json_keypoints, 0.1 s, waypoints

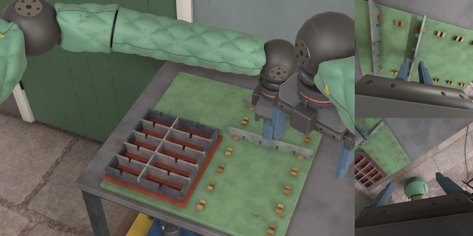R 730 -124 1069, 0 0 -100, 0 -100 0, 110. L 928 90 812, 0 1 -100, -94 -34 0, 25. Camera 212 -398 1708, 47 53 -70, 71 -70 -5
{"right": {"points": [730.1, -123.5, 1189.4, 729.8, -58.6, 1069.4, 729.8, -188.6, 1069.5]}, "left": {"points": [928.2, 89.3, 931.9, 907.5, 82.4, 811.8, 949.3, 97.7, 812.0]}}

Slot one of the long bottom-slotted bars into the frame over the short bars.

{"right": {"points": [730.1, -123.4, 1189.3, 730.0, -58.6, 1069.2, 730.0, -188.6, 1069.4]}, "left": {"points": [928.8, 89.7, 925.5, 907.6, 82.7, 805.5, 949.4, 98.0, 805.4]}}
